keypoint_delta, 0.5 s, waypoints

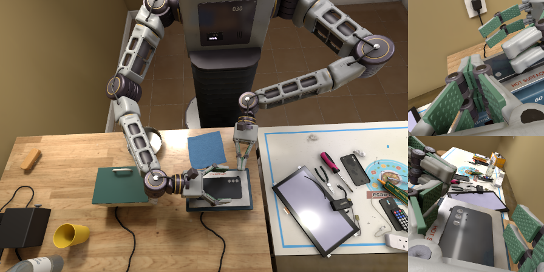R 37 694 124, 96 28 3, 3 0 -100, 93. L 94 694 188, -17 21 -96, -98 1 18, 0. Camera 822, -5 91 40, 100 5 0

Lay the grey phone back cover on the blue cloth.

R518524500500501499499501499 L494523485496500501505500500
